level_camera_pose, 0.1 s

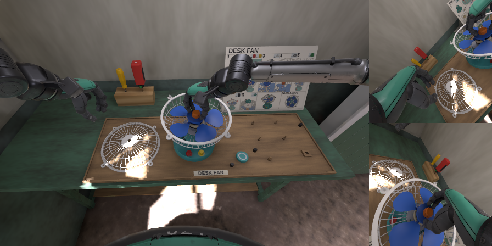R 40 397 380, 1 100 0, -67 0 75, 35, tips 14 22 124, 24 72 125, 5 71 125, -10 41 60, -22 41 54. L -254 337 322, 0 100 0, -22 0 -98, 23, tips 15 -28 124, 24 -66 125, 7 -65 126, -10 -40 66, -21 -39 60. Base. Head 0 49. Camera 1427, 0 77 64, 100 0 0
R510599345501600500433500575035t500500500i500500500m500500500r500500500l500500500 L437584331500600500478500402023t500500500i500500500m500500500r500500500l500500500 B500500500 E500500

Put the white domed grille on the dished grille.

Rt501500500i500499501m501501501r500499505l501499503 L437584331500600500478500402022r500499500l500500499
